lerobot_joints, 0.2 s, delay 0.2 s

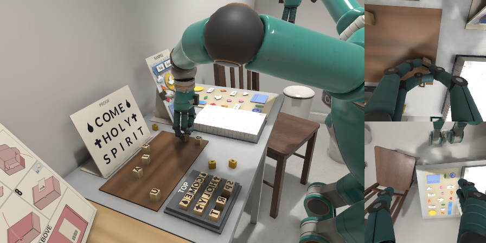R joints 154 90 -77 127 134 -104 -14, 328 -216 1043, 0 0 -100, 0 100 0, 126, tips 0 -75 146, 12 74 147, -12 74 147. L joints 139 74 -113 104 -72 69 -38, 526 234 812, 0 0 -100, 3 -100 0, 0, tips 0 15 146, 12 -14 147, -12 10 130. Torso joints 329. Base. Camera 195 842 1223, 43 -77 -47, -88 -47 -4
{"right_j1.pos": 154.3, "right_j2.pos": 90.3, "right_j3.pos": -76.7, "right_j4.pos": 126.7, "right_j5.pos": 133.6, "right_j6.pos": -104.2, "right_j7.pos": -14.5, "right_grip.pos": 100, "right_thumb_x.pos": 0.0, "right_thumb_y.pos": -74.9, "right_thumb_z.pos": 145.6, "right_index_x.pos": 11.5, "right_index_y.pos": 73.6, "right_index_z.pos": 146.7, "right_middle_x.pos": -11.5, "right_middle_y.pos": 73.6, "right_middle_z.pos": 146.7, "left_j1.pos": 138.9, "left_j2.pos": 73.7, "left_j3.pos": -113.4, "left_j4.pos": 103.9, "left_j5.pos": -72.2, "left_j6.pos": 69.0, "left_j7.pos": -37.7, "left_grip.pos": 0, "left_thumb_x.pos": 0.0, "left_thumb_y.pos": 14.9, "left_thumb_z.pos": 146.3, "left_index_x.pos": 11.5, "left_index_y.pos": -13.7, "left_index_z.pos": 147.2, "left_middle_x.pos": -11.5, "left_middle_y.pos": 9.8, "left_middle_z.pos": 130.5, "t1.pos": 329.1, "forward.pos": 0.0, "left.pos": 0.0, "turn_left.pos": 0.0}

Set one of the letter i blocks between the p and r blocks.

{"right_j1.pos": 154.4, "right_j2.pos": 90.3, "right_j3.pos": -76.7, "right_j4.pos": 126.7, "right_j5.pos": 133.7, "right_j6.pos": -104.2, "right_j7.pos": -14.4, "right_grip.pos": 100, "right_thumb_x.pos": 0.0, "right_thumb_y.pos": -74.9, "right_thumb_z.pos": 145.6, "right_index_x.pos": 11.5, "right_index_y.pos": 73.6, "right_index_z.pos": 146.8, "right_middle_x.pos": -11.5, "right_middle_y.pos": 73.6, "right_middle_z.pos": 146.8, "left_j1.pos": 140.9, "left_j2.pos": 73.8, "left_j3.pos": -114.5, "left_j4.pos": 103.8, "left_j5.pos": -71.0, "left_j6.pos": 69.4, "left_j7.pos": -38.1, "left_grip.pos": 0, "left_thumb_x.pos": 0.0, "left_thumb_y.pos": 5.4, "left_thumb_z.pos": 142.6, "left_index_x.pos": 11.5, "left_index_y.pos": -6.6, "left_index_z.pos": 144.5, "left_middle_x.pos": -11.5, "left_middle_y.pos": 10.9, "left_middle_z.pos": 129.8, "t1.pos": 328.6, "forward.pos": -0.1, "left.pos": -0.1, "turn_left.pos": 0.0}
